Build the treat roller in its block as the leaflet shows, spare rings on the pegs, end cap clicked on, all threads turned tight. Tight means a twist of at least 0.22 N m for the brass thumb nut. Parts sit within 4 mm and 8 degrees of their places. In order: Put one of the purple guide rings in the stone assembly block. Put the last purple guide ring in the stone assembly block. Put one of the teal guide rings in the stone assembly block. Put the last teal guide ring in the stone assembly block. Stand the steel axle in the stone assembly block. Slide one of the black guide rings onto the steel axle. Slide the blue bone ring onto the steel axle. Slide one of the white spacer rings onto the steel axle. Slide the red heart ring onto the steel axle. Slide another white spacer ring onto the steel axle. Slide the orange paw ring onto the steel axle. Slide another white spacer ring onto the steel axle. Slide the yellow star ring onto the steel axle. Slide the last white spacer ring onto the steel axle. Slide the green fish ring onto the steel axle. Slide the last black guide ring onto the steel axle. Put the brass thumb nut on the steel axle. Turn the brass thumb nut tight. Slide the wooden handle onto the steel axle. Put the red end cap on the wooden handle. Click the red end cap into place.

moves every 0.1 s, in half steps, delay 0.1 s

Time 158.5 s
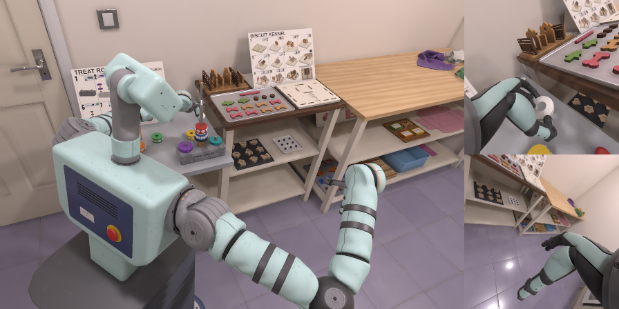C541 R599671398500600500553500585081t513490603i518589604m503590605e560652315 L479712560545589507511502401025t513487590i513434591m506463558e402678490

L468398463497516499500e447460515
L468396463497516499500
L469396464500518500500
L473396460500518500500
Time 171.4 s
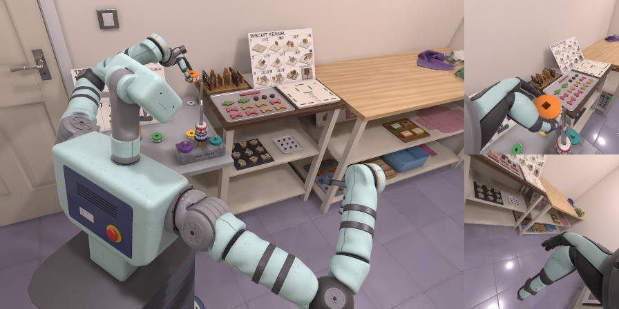C541 R599670398500600500553500585081t513490603i518589604m503590605e560652315 L472637516558582504506501400031t513491605i513431605m505462553e384641497

L536500499498500496500
L531498499t501493500i501507500
L521498500501502497500t501494500i501506500m500500501
L509502500i501505500
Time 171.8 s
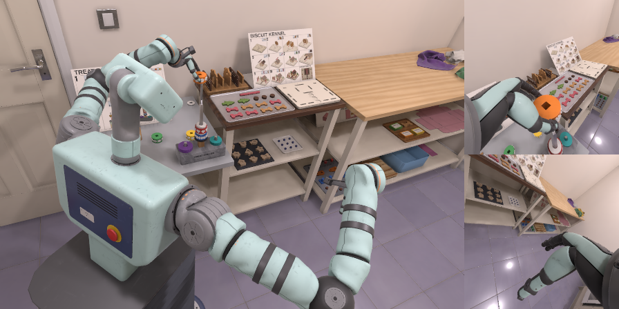C541 R599671398500600500553500585081t513490603i518589604m503590605e560652315 L480637517559581503506500400032t512491604i512431605m505463553e391641498

L501510497t500493500i500507500m500500502
L497518499t500490499i501509499m500500501
L496526500t500489499i501510499m500500499
L496536500i501511499e497532499
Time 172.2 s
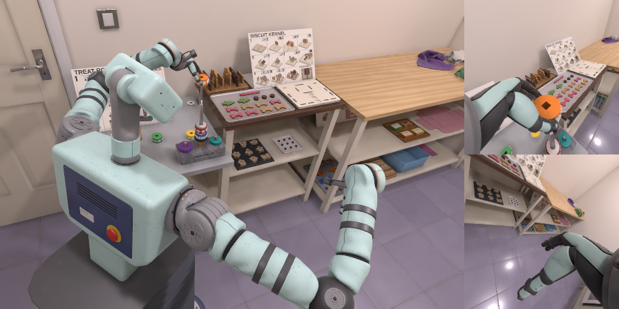C541 R599671398500600500553500585081t513490603i518589604m503590605e560652315 L481641517559580503505500400032t512491605i513431605m505463555e392643498

L497550499t501490499i501510499e495542498
L497562499t501491499i501509499e491546496
L497566499t501492499i501508499e490548494
L496560497t500493500i500507500
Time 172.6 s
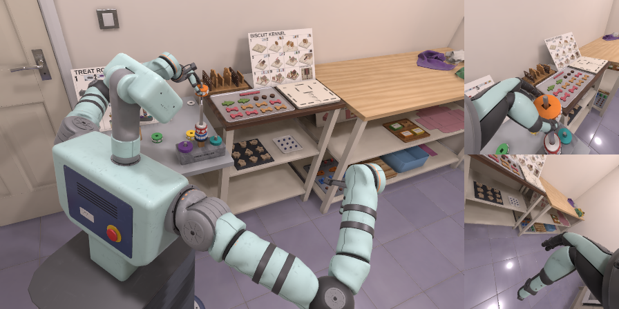C541 R599670398500600500553500585081t513490603i518589604m503590605e560652315 L481653517559580503505500400031t512491604i513431605m505463553e390651497

L496548497t501494500i500506500m500500501
L497536499
L497528499t501492499i501507499
L497528499t501490499i501510499
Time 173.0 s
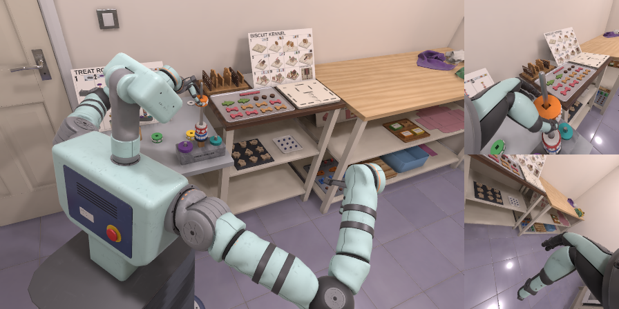C541 R599671398500600500553500585081t513490603i518589604m503590605e560652315 L481664517559580503505500400032t513491605i513431605m505463554e388659496

L497536499t501489499m500500499
L497548499t500490499
L497562499t500492500i500508500
L497566499t500493500i500507500
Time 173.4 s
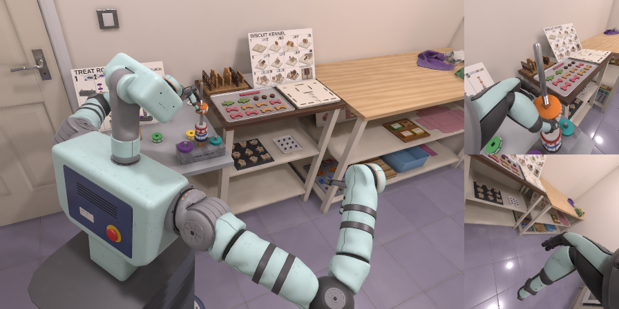C541 R599671398500600500553500585081t513490603i518589604m503590605e560652315 L481674517559581503505500400031t513491604i513431605m505463553e386664495

L497560499t501494500m500500501
L496548497t501492499
L496534497t501490499i501509499
L497520499i501510499m500500499
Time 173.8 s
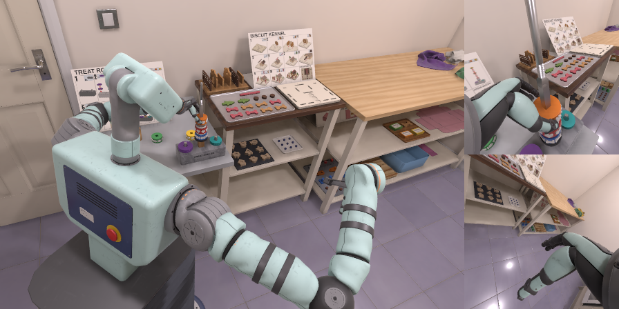C541 R599671398500600500553500585081t513490603i518589604m503590605e560652315 L481687517559580503505500400032t513491604i513431606m505463554e384672492

L497506499
Lt500492499i500509499
Li500508500
Lt500493500i500507500
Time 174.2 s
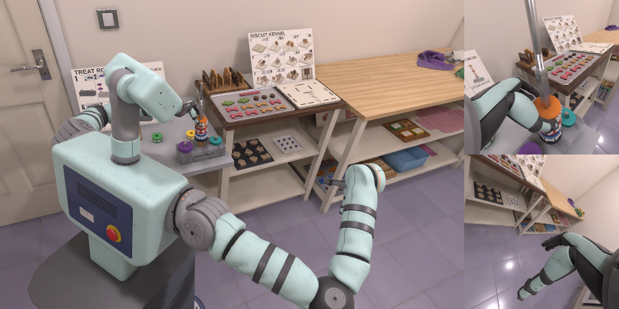C541 R599671398500600500553500585081t513490603i518589604m503590605e560652315 L481689517559580503505500400032t513491604i513431605m505463553e384674491

Lt500494500i500506500m500500501
Lt500499501i500499501m500500502
Lt500507501i500492501m500501505
Lt500516500i501483499m500500505
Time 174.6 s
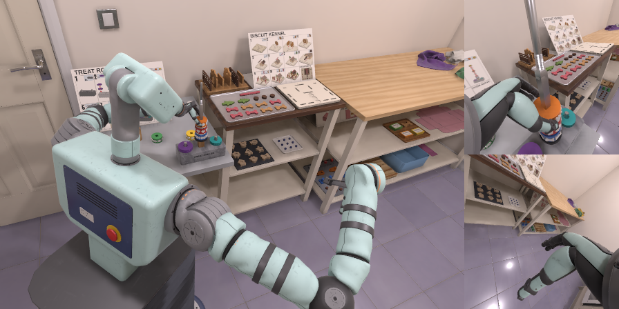C541 R599671398500600500553500585081t513490603i518589604m503590605e560652315 L481689517559580503505500400033t513491605i512430606m505463554e384674491

Lt501517499i501483498m500500505
Lt501513498i501488497m500500505
Lt500507498
Lm500500503
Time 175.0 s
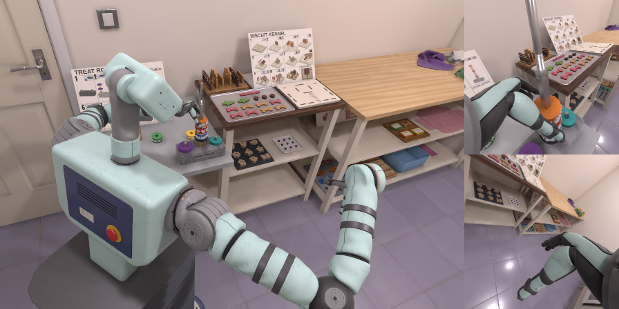C541 R599671398500600500553500585081t513490603i518589604m503590605e560652315 L481689517559580503505500400057t513508604i513414605m505463560e384674491

hold
L488492500t500495501i500505500
L472484499t500490500i499511493
L455482497500502500500t500487495i500511491
